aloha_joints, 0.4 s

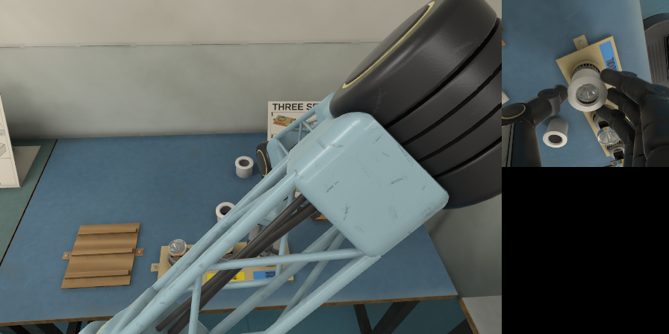R joints 76 43 49 126 -57 38 -140, 473 -304 97, -1 0 -100, -90 43 1, 54, tips 0 -37 176, 30 29 177, 0 40 179, -30 28 177. Torso joints 542. Base. Camera -16 -194 873, 69 -7 -72, -8 -100 2
[1.330, 0.756, 0.848, 2.194, -0.999, 0.669, -2.440, 0.35, 0.000, -0.037, 0.176, 0.030, 0.029, 0.177, 0.000, 0.040, 0.179, -0.030, 0.028, 0.177, 0.542, 0.000, 0.000, 0.000]

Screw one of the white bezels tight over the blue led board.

[1.300, 0.752, 0.807, 2.193, -0.989, 0.641, -2.328, 0.26, 0.000, -0.027, 0.174, 0.030, 0.029, 0.177, 0.000, 0.024, 0.176, -0.030, 0.028, 0.177, 0.542, 0.000, 0.000, 0.000]
